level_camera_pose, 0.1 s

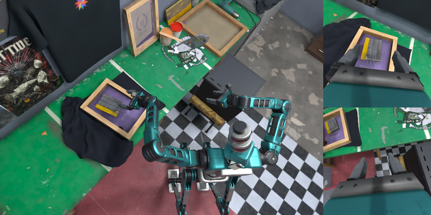R 454 1069 563, -53 71 47, 67 0 74, 62. L -67 1130 543, -77 55 33, 39 0 92, 94. Camera 1319, 12 91 40, 99 -14 0
R613767391447571547567500574062 L483782386423555533539500592094

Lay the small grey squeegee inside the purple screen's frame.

R614767391 L488773384429563530539500592094
